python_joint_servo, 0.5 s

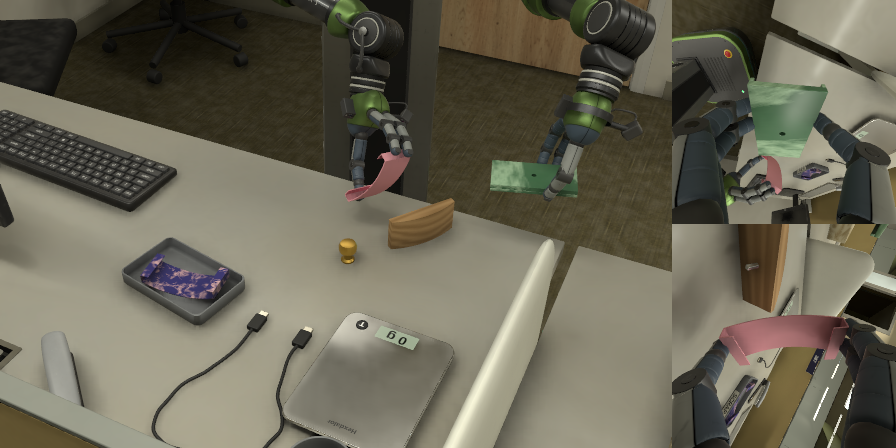R joints -49 -16 97 -32 -70 32, 439 -17 108, 91 17 -39, 28 46 84, 119, tips 0 -69 146, 12 67 147, -12 67 148. L joints 13 1 99 29 -69 160, 518 239 154, -6 -27 -96, 98 -18 -1, 59, tips 0 39 145, 12 -38 146, -12 -38 146. Torso joints 725. Base. Camera 1580 -72 907, -78 -1 -62, -1 100 0
right.servo_j([-0.850, -0.280, 1.692, -0.564, -1.219, 0.556])
right.gripper.move(0.119)
right.move_thumb(0.000, -0.069, 0.146)
right.move_index(0.012, 0.067, 0.147)
right.move_middle(-0.012, 0.067, 0.148)
left.servo_j([0.236, 0.024, 1.732, 0.504, -1.209, 2.787])
left.gripper.move(0.059)
left.move_thumb(0.000, 0.039, 0.145)
left.move_index(0.012, -0.038, 0.146)
left.move_middle(-0.012, -0.038, 0.146)
torso.move(0.725)
base.move(0.000, 0.000, 0.000)

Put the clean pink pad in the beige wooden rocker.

right.servo_j([-0.555, -0.362, 1.718, 0.364, -0.714, 0.482])
right.gripper.move(0.104)
right.move_thumb(0.000, -0.057, 0.148)
right.move_index(0.012, 0.057, 0.150)
right.move_middle(-0.012, 0.059, 0.150)
left.servo_j([0.236, 0.025, 1.732, 0.504, -1.209, 2.787])
left.gripper.move(0.044)
left.move_thumb(0.000, 0.020, 0.142)
left.move_index(0.012, -0.024, 0.144)
left.move_middle(-0.012, -0.024, 0.143)
